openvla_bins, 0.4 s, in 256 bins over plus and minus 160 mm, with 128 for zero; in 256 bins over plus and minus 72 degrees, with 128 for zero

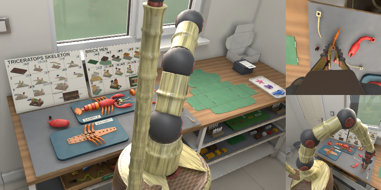R 193 91 1616, -9 83 56, -77 30 -57, 12. Base. Camera 1000, 9 -82 -56

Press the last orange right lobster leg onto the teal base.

114 95 93 129 118 122 0 128 128 128
